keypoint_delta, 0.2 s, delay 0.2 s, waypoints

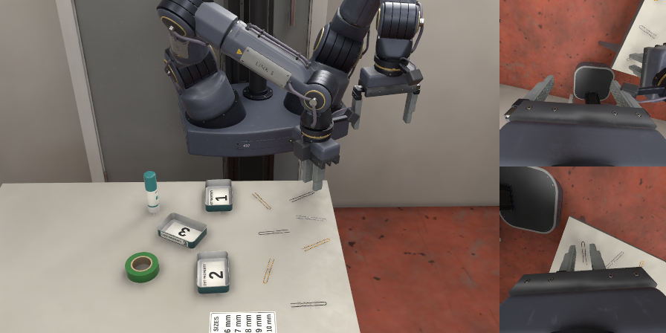R 142 751 988, 1 100 0, 51 0 -86, 26. L 289 627 1045, 0 100 0, -98 0 -22, 110. Camera 785, 0 58 81, 100 0 0

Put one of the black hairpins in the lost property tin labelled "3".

R500522499504499493494500509 L500501499
